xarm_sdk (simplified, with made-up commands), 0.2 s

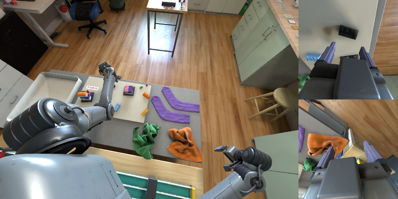R 530 -210 194, 0 0 -100, 0 -100 0, 94. L 275 678 80, 0 -1 -100, 89 46 0, 77. Base. Head 53 64. Camera 197 50 910, 26 35 -90, 80 -60 0
right.set_servo_cartesian([530.1, -210.2, 194.5, -180.0, 0.0, 0.0])
right.set_gripper_position(850)
left.set_servo_cartesian([275.3, 677.9, 80.2, -179.7, 0.2, 117.2])
left.set_gripper_position(698)
base.move(0.0, 0.0, 0.0)
head.move(53.5, 63.8)

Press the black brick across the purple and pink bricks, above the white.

right.set_servo_cartesian([529.9, -210.1, 194.6, -180.0, 0.0, 0.0])
left.set_servo_cartesian([258.6, 698.0, 68.8, -179.8, 0.2, 112.2])
base.move(-0.2, 0.0, 0.0)
